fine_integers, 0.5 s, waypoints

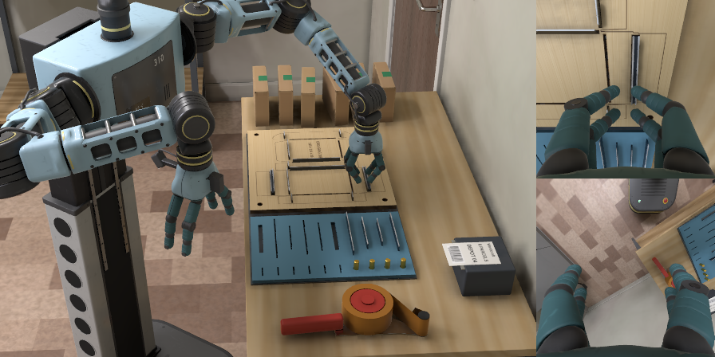R 437 -254 1169, 0 0 -100, 0 100 0, 112, tips 19 -66 131, 19 66 131, -19 66 131, -19 -66 131. L 426 445 858, 0 0 -100, 83 56 0, 14, tips 19 15 131, 19 -15 131, -19 -15 131, -19 15 131. Base. Camera 1151 -1137 2056, -44 69 -57, 85 53 -2
43697,-25383,116859,2,-31396,10,11170,1858,-6585,13116,1857,6569,13122,-1857,6569,13122,-1857,-6569,13122,42560,44523,85775,-14799,-27705,-33,1356,1859,1452,13074,1857,-1523,13137,-1857,-1511,13147,-1857,1502,13099,0,0,0

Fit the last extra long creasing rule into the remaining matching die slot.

43750,-25461,116820,11,-31398,-6,11170,1858,-6583,13117,1857,6567,13123,-1857,6567,13123,-1857,-6567,13123,46817,28722,85711,-14683,-27746,-33,1463,1859,1552,13075,1857,-1563,13134,-1857,-1562,13141,-1857,1485,13103,0,-13,0
